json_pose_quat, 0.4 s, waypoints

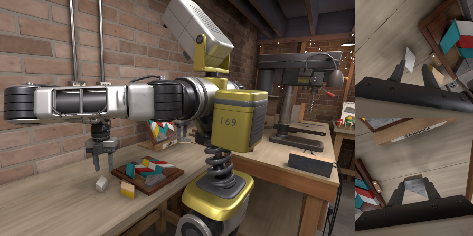R 365 -297 112, 0 0 -100, 1 -100 0, 49. L 392 188 80, -4 -4 -100, -77 -63 5, 44. Base. Camera -254 552 439, 60 -77 -20, -78 -62 4
{"right": {"position": [0.365, -0.297, 0.112], "rotation": [0.001, 1.000, 0.003, 0.000], "gripper": 0.049}, "left": {"position": [0.392, 0.188, 0.080], "rotation": [0.026, 0.904, -0.427, -0.010], "gripper": 0.044}, "base": [0.000, 0.000, 0.000]}

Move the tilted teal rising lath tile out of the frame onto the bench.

{"right": {"position": [0.365, -0.297, 0.111], "gripper": 0.044}, "left": {"position": [0.404, 0.085, 0.098], "rotation": [0.190, 0.837, -0.501, -0.108], "gripper": 0.042}}
